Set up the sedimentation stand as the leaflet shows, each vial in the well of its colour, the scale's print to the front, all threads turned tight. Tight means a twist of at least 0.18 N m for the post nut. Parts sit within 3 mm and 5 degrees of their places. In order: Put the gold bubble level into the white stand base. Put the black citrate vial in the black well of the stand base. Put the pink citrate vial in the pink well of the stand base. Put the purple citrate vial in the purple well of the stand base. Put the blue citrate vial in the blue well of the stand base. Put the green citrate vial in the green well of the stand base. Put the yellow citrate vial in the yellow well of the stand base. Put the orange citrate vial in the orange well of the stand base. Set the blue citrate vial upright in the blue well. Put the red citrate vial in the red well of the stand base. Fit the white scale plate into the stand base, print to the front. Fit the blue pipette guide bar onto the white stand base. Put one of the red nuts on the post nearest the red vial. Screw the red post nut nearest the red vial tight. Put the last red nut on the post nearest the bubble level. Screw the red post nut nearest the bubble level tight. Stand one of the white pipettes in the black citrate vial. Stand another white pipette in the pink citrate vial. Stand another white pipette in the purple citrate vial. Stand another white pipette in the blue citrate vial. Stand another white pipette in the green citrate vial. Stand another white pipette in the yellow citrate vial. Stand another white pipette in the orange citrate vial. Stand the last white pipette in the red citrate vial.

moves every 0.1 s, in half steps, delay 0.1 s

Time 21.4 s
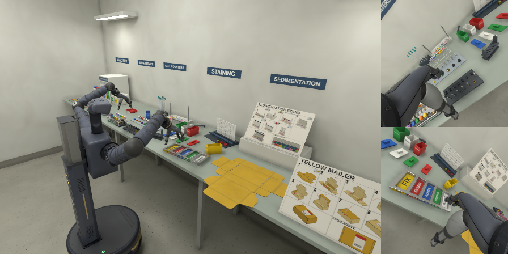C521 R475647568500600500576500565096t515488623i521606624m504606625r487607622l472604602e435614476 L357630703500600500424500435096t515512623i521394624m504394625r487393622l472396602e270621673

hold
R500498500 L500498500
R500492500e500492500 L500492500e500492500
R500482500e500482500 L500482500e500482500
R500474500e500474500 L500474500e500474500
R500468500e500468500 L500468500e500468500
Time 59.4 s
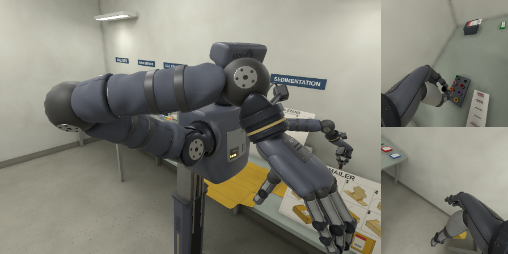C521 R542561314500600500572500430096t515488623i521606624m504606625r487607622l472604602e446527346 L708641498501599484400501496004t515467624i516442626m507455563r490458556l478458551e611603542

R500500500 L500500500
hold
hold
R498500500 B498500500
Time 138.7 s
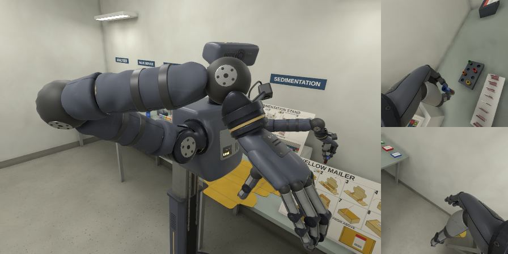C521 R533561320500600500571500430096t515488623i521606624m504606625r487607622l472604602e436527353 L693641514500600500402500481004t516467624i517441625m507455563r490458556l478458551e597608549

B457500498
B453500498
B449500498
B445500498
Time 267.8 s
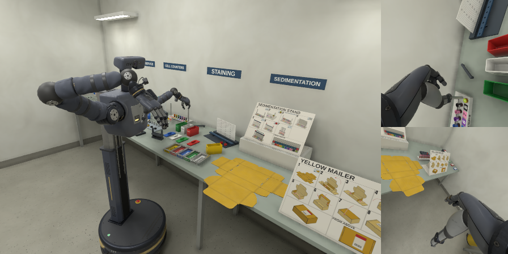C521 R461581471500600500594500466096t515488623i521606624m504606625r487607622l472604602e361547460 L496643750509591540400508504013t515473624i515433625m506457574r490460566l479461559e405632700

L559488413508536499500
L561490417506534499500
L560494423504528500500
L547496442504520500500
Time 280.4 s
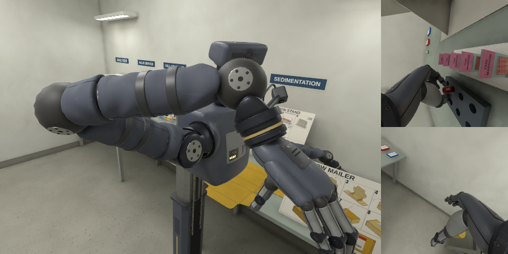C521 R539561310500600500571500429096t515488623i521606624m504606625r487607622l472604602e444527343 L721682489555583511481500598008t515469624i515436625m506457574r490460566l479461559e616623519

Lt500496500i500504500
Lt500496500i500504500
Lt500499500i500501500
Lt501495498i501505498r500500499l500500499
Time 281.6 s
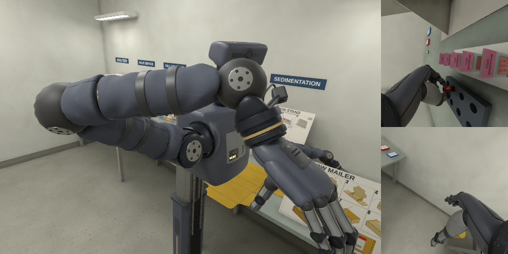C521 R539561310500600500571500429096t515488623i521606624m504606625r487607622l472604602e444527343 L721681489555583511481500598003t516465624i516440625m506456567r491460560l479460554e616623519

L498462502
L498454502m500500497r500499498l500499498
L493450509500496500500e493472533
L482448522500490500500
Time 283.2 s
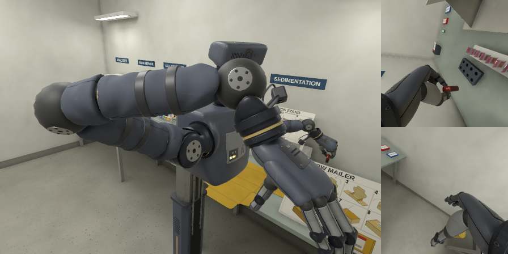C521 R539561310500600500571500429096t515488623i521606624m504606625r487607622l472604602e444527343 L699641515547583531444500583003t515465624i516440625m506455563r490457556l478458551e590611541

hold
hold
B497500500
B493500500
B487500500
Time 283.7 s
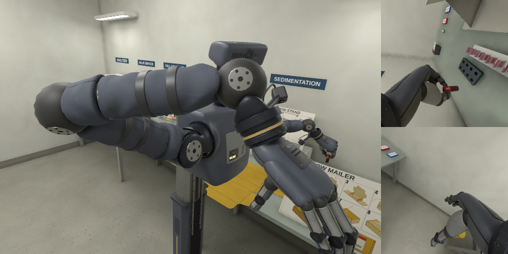C521 R539561310500600500571500429096t515488623i521606624m504606625r487607622l472604602e443527344 L699641515547583531444500583003t515465624i516440625m506455563r490457556l478458551e589611542

B482500499
B476500499
B471500499
B466500499
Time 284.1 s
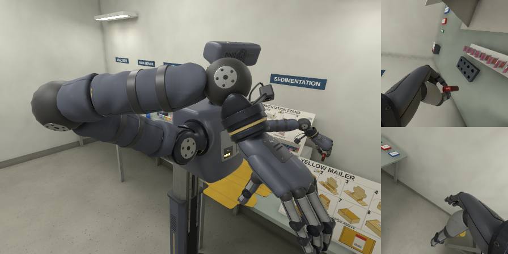C521 R532561317500600500571500429096t515488623i521606624m504606625r487607622l472604602e436527351 L693641521547583531444500583003t515465624i516440625m506455563r490457556l478458551e583611549

B462500499
B457500499
B453500499
B449500498
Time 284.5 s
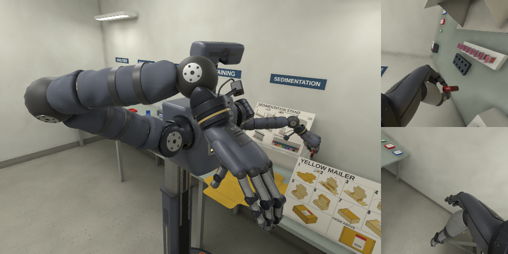C521 R520561328500600500570500429096t515488623i521606624m504606625r487607622l472604602e423527364 L681641532547583531444500583003t515465624i516440625m506455563r490457556l478458551e570611562

B445500498
B441500498
B438500498
B435500498
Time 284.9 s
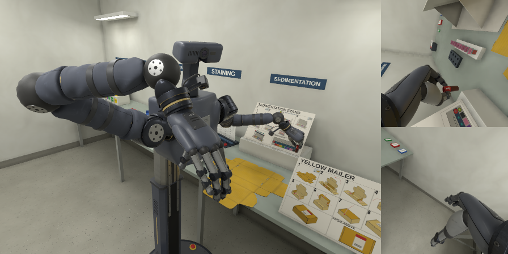C521 R502561346500600500570500429096t515488623i521606624m504606625r487607622l472604602e405527382 L664641549547583531445500583003t515465624i516440625m506455563r490457556l478458551e553611579

B433500498
B430500498
B428500498
B427500498
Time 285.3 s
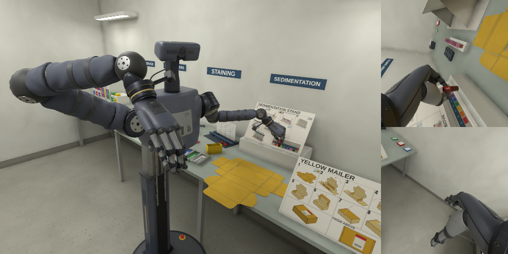C521 R481561367500600500570500428096t515488623i521606624m504606625r487607622l472604602e383527404 L644641569547583531445500584003t515465624i516440625m506455563r490457556l478458551e533611600

B426500498
B425500498
B425500498
B425500498
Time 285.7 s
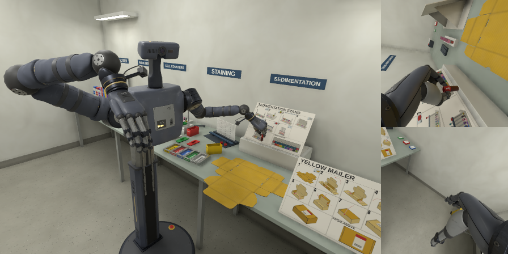C521 R458561390500600500569500428096t515488623i521606624m504606625r487607622l472604602e360527427 L622641591547583530445500584003t515465624i516440625m506455563r490457556l478458551e511611623

B425500498
B426500498
B427500498
B428500498
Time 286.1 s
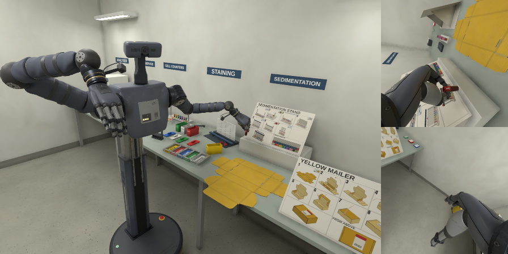C521 R435561413500600500569500428096t515488623i521606624m504606625r487607622l472604602e337527451 L600641613547583530446500584003t515465624i516440625m506455563r490457556l478458551e489611646

B430500498
B433500498
B436500498
B439500498
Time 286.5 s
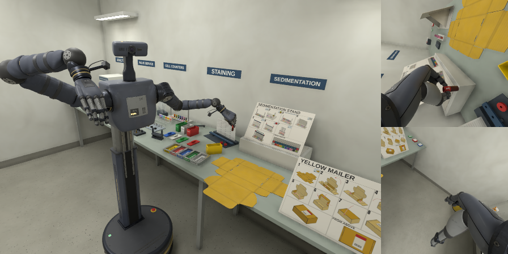C521 R413561435500600500569500427096t515488623i521606624m504606625r487607622l472604602e317527473 L580641634548583530446500584003t515465624i516440625m506455563r490457556l478458551e469611667

B442500498
Lt502490497 B446500498
B449500498
B453500499
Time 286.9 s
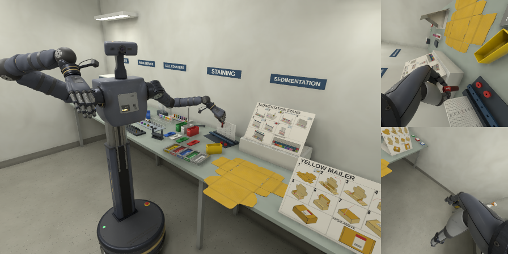C521 R396561453500600500568500427096t515488623i521606624m504606625r487607622l472604602e300527490 L563641651548583530447500585003t516465624i516440625m506455563r490457556l478458551e454611684

B458500499
B463500499
B468500499
B472500499
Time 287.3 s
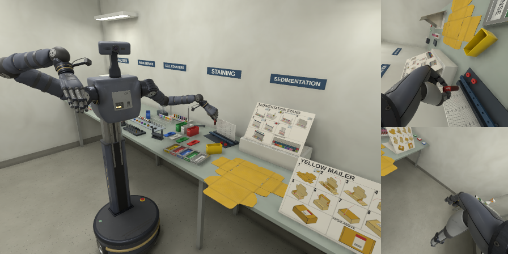C521 R383561466500600500568500427096t515488623i521606624m504606625r487607622l472604602e288527503 L551641663548583529447501585003t516465624i516440625m506455563r490457556l478458551e443611695

B477500500
B483500500
B488500500
B493500500
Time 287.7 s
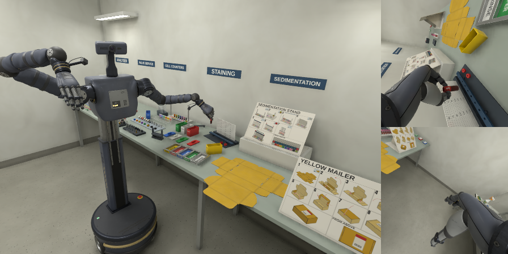C521 R377560472500600500568500427096t515488623i521606624m504606625r487607622l472604602e283527509 L545641670548583529447501585003t516465624i516440625m506455563r490457556l478458551e437611701

B498500503
B501500512
B501500527
R502500500 L500500502 B500500541
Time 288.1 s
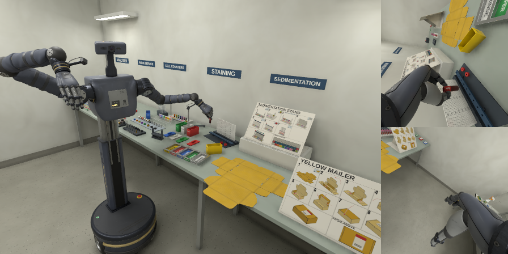C521 R379561473500600500569500428096t515488623i521606624m504606625r487607622l472604602e286528506 L544641674547583530446500584003t516465624i516440625m506455563r490457556l478458551e434611704

R502498504 L499500506 B500500553
B500500562
R502500502 L498502504 B500500569
B500500573
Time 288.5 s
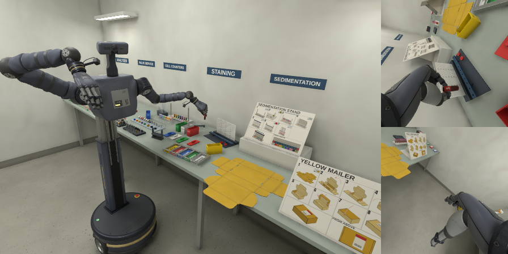C521 R401561477500600500580500440096t515488623i521606624m504606625r487607622l472604602e305527494 L530641703542583538433500574003t516465624i516440625m506455563r490457556l478458551e415611715

B500500575
L500498500t500490497i502511497 B500500574
B500500570
B500500563
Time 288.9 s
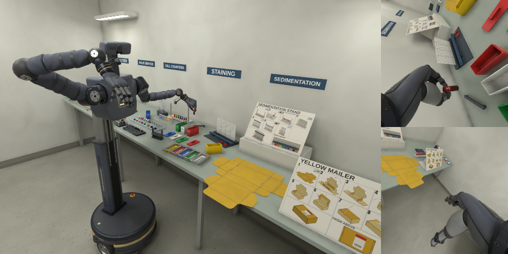C521 R429561488500600500591500459096t515488623i521606624m504606625r487607622l472604602e331527484 L505641737532583546418500557003t516465624i516440625m506455563r490457556l478458551e390611723

B500500554
B500500542
R498500498 L502498498 B500500529
B500500515
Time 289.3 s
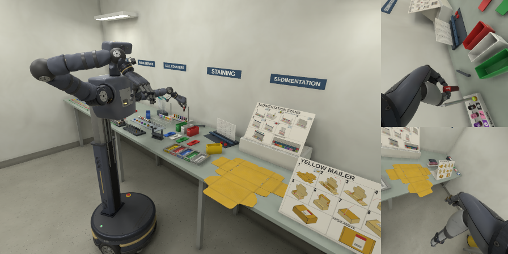C521 R446561499500600500596500474096t515488623i521606624m504606625r487607622l472604602e348527480 L484641756525583550410500544003t515465624i516440625m506455563r490457556l478458551e375611725

R498500496 L504500496
R498500496 L502500496
hold
hold
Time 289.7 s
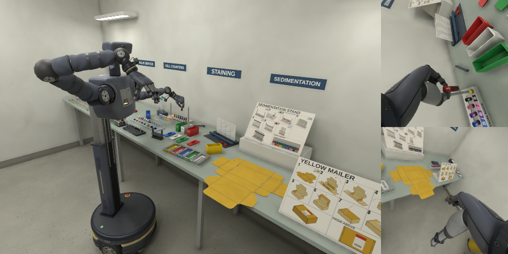C521 R447561500500600500597500475096t515488623i521606624m504606625r487607622l472604602e349528480 L482641758524583551410500543003t515465624i516440625m506455563r490457556l478458551e374611725

hold
L498500502
L493500513500498500500
L484502527500494500500
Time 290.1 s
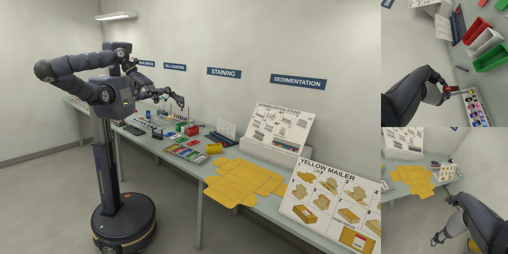C521 R447561500500600500597500475096t515488623i521606624m504606625r487607622l472604602e349528480 L481641759524583551409500542003t515465624i516440625m506455563r490457556l478458551e374611725

L474510548500488500500
L465518565500482500500
L460524578500476500500
L459526586500472500500
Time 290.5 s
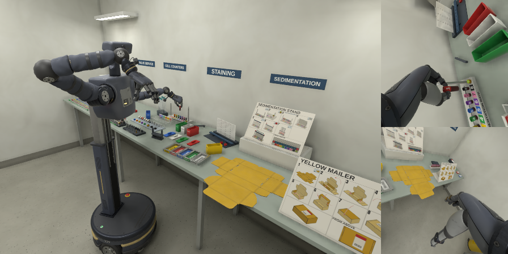C521 R447561500500600500597500475096t515488623i521606624m504606625r487607622l472604602e349528480 L474644772517583553405500531003t515465624i516440625m506455563r490457556l478458551e372612724

L461526588500470500500
L463528587502468500500
L467526589502466500500
L470524591502464500500
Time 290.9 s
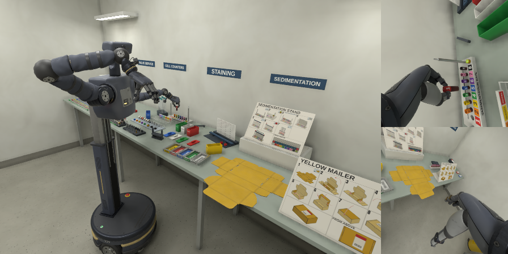C521 R447561500500600500597500475096t515488623i521606624m504606625r487607622l472604602e349528480 L465650791505583556400501507003t515465624i516440625m506455563r490457556l478458551e374613724

L470522593500464500500
L470526591500466502500
L473532589502468502500
L475544582502470500500
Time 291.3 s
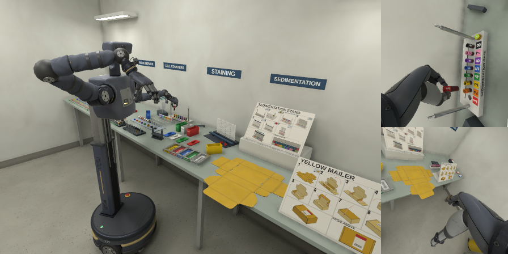C521 R447561500500600500597500475096t515488623i521606624m504606625r487607622l472604602e349528480 L458656810490583555402500482003t515465624i516440625m506455563r490457556l478458551e383613726

L481562564502474500500
L487574541502478500500
L494566521502484500500
L499550506
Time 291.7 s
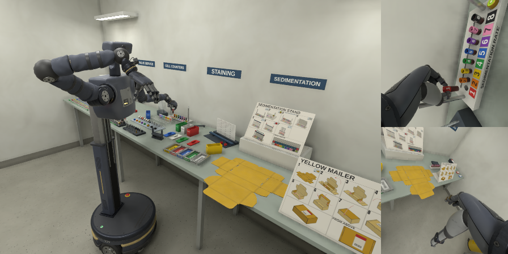C521 R447561500500600500597500475096t515488623i521606624m504606625r487607622l472604602e349528480 L455670820481583553406500466003t515465624i516440625m506455563r490457556l478458551e393614727

L502526500500498500500
L500510500
hold
hold
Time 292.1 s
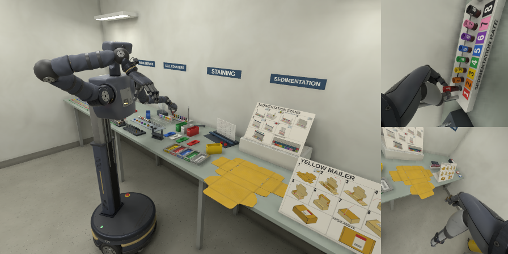C521 R447561500500600500597500475096t515488623i521606624m504606625r487607622l472604602e349528480 L455674821481583553406500465003t515465624i516440625m506455563r490457556l478458551e396615726

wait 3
L500506498
L500514498498500498500
L498520498
L500520500
